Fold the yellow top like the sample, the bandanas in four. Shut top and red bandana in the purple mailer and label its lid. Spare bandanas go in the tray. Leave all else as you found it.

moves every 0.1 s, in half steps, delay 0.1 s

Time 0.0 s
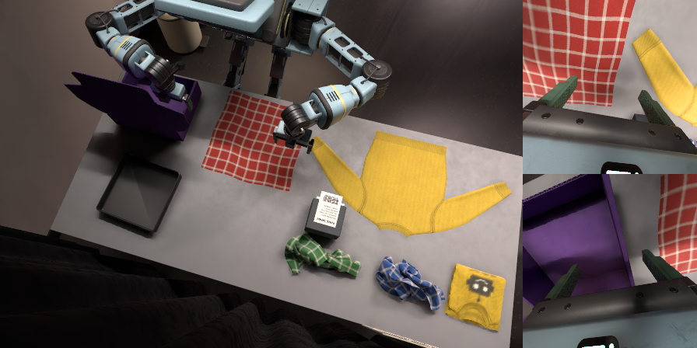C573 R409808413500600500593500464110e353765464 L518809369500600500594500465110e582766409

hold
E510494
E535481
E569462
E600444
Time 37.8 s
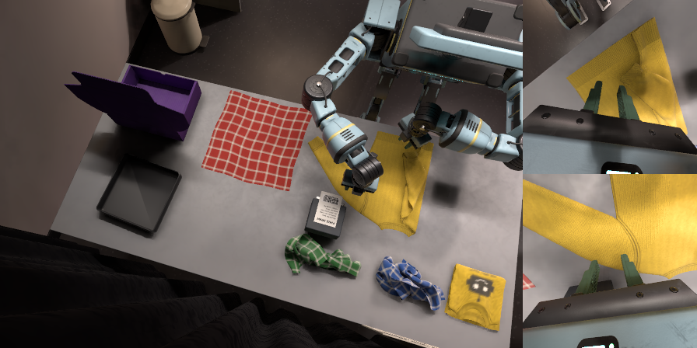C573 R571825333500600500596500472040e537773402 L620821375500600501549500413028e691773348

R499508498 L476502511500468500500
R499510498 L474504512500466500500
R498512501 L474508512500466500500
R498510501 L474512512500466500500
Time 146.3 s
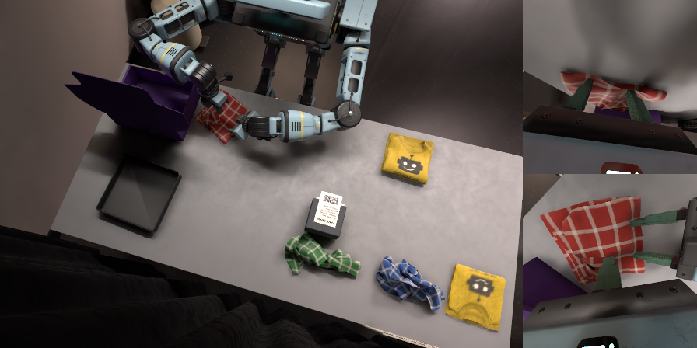C573 R449823410514598488575481436000e384779468 L464835403453579540435500424060e564802395

R522520462484500482500
R513518475490500488500
R507510488
R503504495498500499500
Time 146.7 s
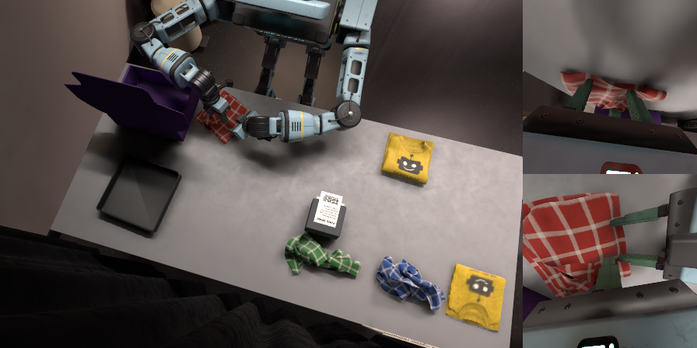C573 R453827404525594479572467439000e384785468 L464835403453579540435500424060e564802395

hold
hold
R499506502
R499512502
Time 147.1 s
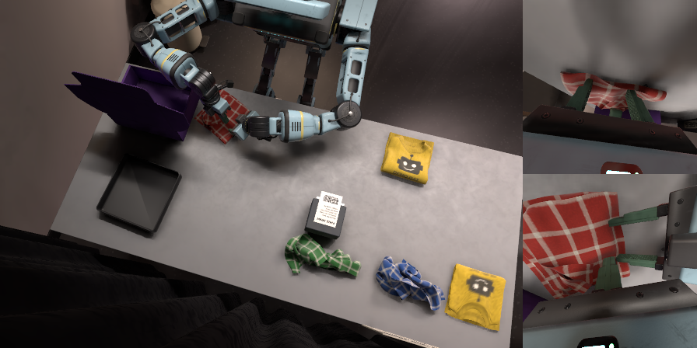C573 R453827403525594478572466439000e384785468 L464835403453579540435500424060e564802395

R501518502502500501500
R499524502503500503500
R497526503503500503500
R497524503506502505500
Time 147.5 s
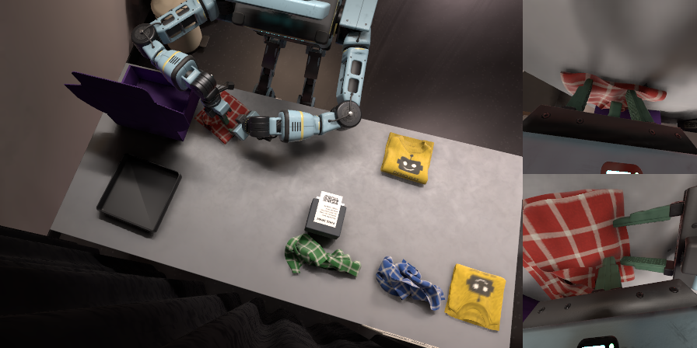C573 R453832404524595479572468438000e384787468 L464835403453579540435500424060e564802395

R493516504509502508500
R489508503510500514500
R483502505513500517500
R477502507516500518500
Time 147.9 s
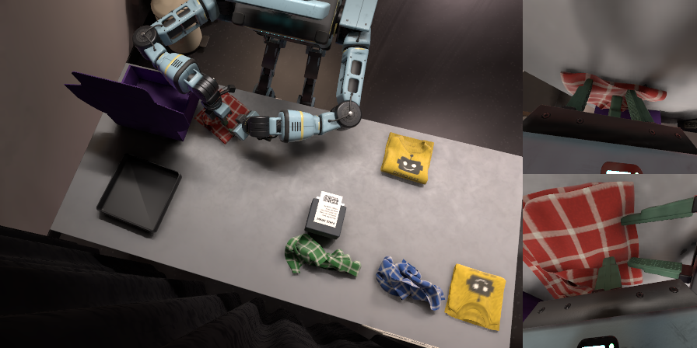C573 R451835405517597486574478436000e385787466 L464835403453579540435500424060e564802395

R473502506516500518500
R469502507517500520500
R467500510517500520500
R467500510516500518500
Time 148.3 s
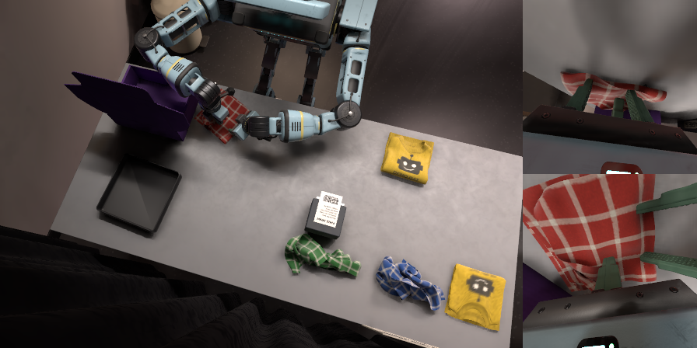C573 R445835406503600498575496434000e388785462 L464835403453579540435500424060e564802395

R467502508513500517500e506484492
R467502508513500515500
R466500510510500512500
R464500511507500510500
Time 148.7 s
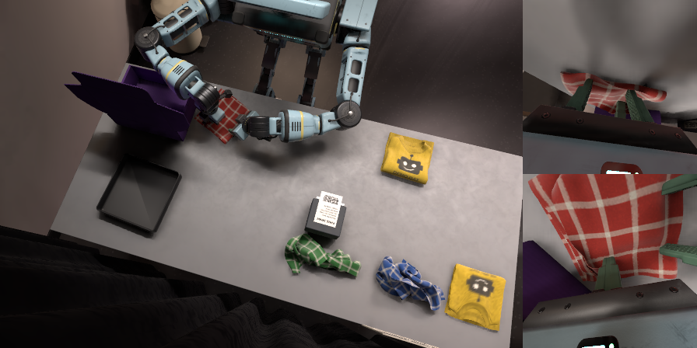C573 R438835408492599508575512435000e389782460 L464835403453579540435500424060e564801395

R461500510507500508500
R463500509507500508500
R469500509507500508500
R475498508507500508500
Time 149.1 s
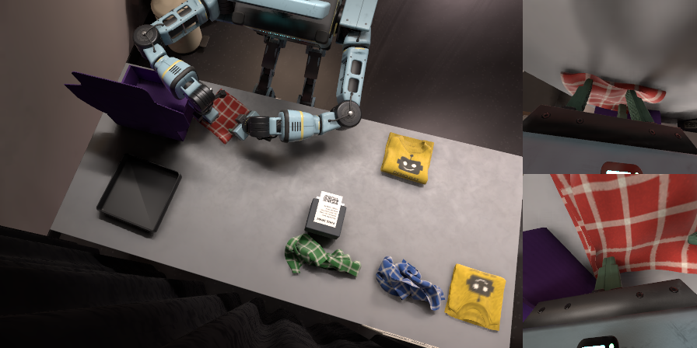C573 R430835411485598513574520436000e388781462 L464835403453579540435500424060e564802395

R482496503506500506500
R490494501504500505500
R498486501e501484498
R500478500e500476500
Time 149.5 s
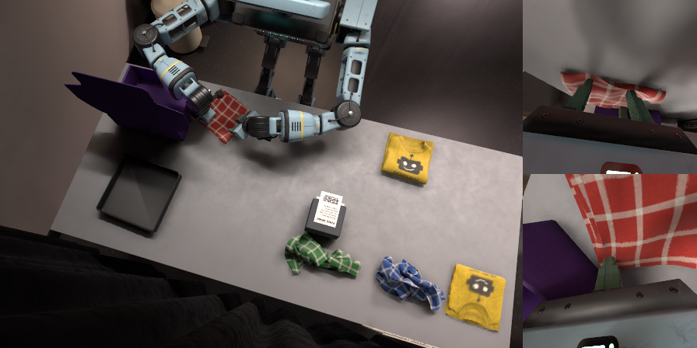C573 R427834412481597516573525436000e388780462 L464835403453579540435500424060e564802395

R500474500499500498500e497474505
R500474500e501474502
R500478500
R500486500
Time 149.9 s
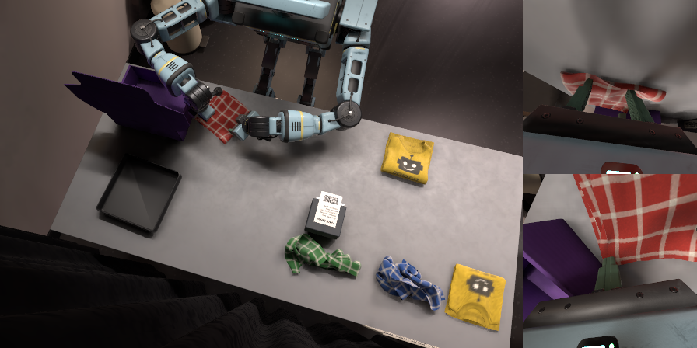C573 R427828412482597516573524436000e388775462 L464835403453579540435500424060e564802395

R500494500
hold
hold
R510488497497500497510 L501494498499500498497
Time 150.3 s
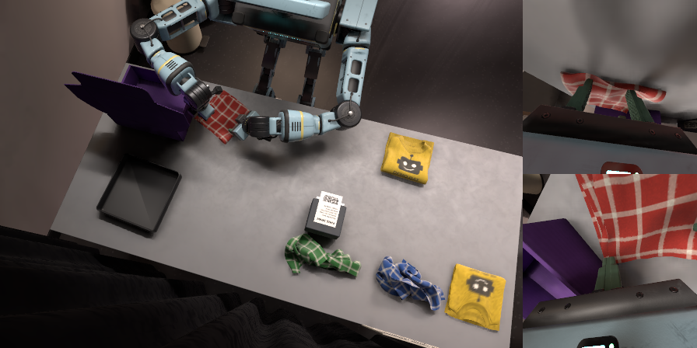C573 R427827412482597516573524436000e388774462 L464835403453579540435500424060e564802395

R519474494494498495509 L503488495497500497500
R531460493494498494500 L506478494496500495497
R538454495493500492504 L510472493496500493496
R537456499491500490500 L518468490495494489500
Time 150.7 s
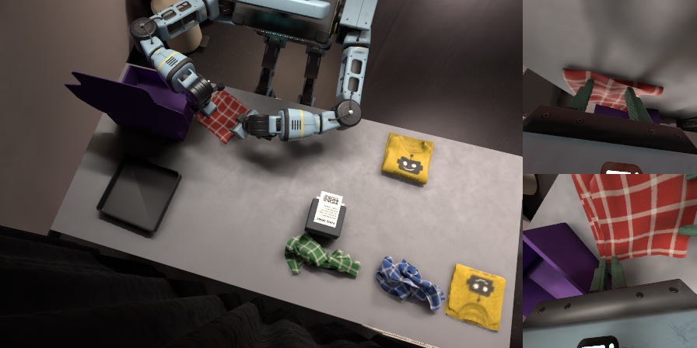C573 R432820411486598512575519436008e389772462 L465832401455581538435500424053e564799394

R533466505493498492506 L524468491496484487500
R528472510496496493500 L534468488496476487500
R526474515496496495503 L542472485498472486500
R525478522496498495500 L549472483500472485500
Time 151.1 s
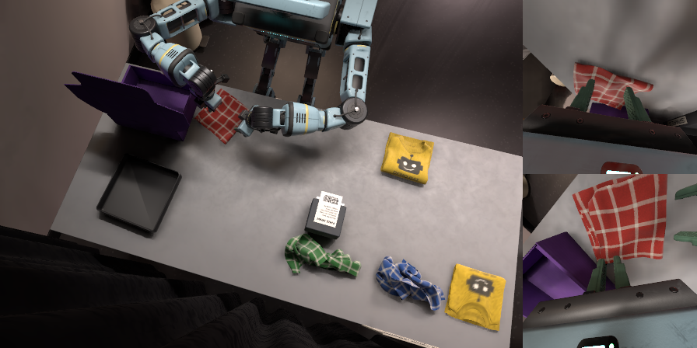C573 R439813412491599507577511437018e389769461 L471825399459586530446503416053e567793392

R525480526496498495503 L553474482499472484496e542466494
R525482528496498495500e497486509 L557476481499472484500e543466495
R523484528497498497503 L559478482500472485500e548470498
R521486529497496497500 L561478481500470485500
